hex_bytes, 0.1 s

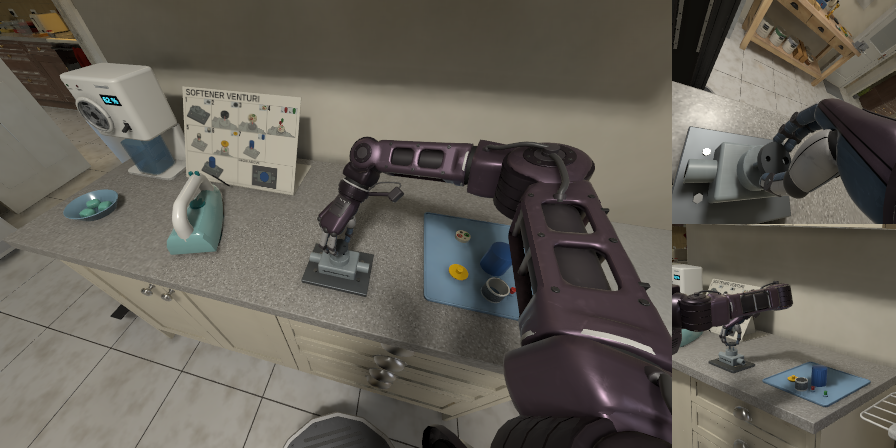R 6 424 343, 0 100 -1, -71 0 -71, 32, tips 13 13 104, 20 58 105, 5 59 105, -9 36 47, -18 35 42. Base. Camera 527, 0 72 69, 100 0 0

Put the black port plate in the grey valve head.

80380681E800800800C6F800800800800800800800800800800800800800800800800800800
